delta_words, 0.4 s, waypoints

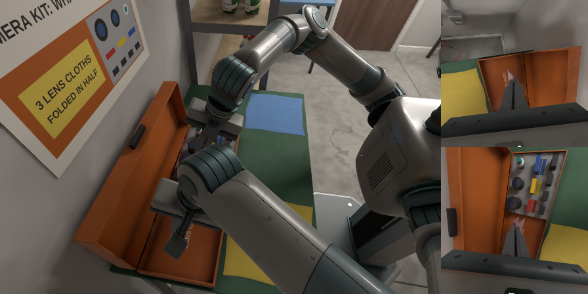R -69 498 400, -35 94 3, 93 35 -15, 3. L -105 501 194, -34 94 9, -92 -35 16, 2. Base. Camera 1503, -1 76 65, 100 2 0

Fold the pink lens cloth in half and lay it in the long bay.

R left 52 down 17 near 14 tipleft 4 open 1 L left 52 down 18 near 13 tipleft 4 open 1 B500500500
